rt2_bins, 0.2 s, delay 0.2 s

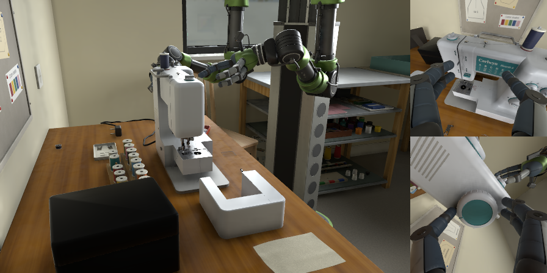R 537 -26 238, 33 94 1, -75 26 60, 81, tips 0 -50 146, 12 49 147, -12 48 147. L 520 190 274, 93 -13 -34, -14 -99 0, 86, tips 0 52 146, 12 -51 146, -12 -51 146. Base. Camera 1106 934 433, -57 -75 -34, -80 60 0

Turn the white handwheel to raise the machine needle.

0 128 128 128 157 203 134 88 128 128 128 128 128 128 128 128 128 128 128 128 128 128 128 81 128 128 128 128 128 128 128 128 128 128 128 128
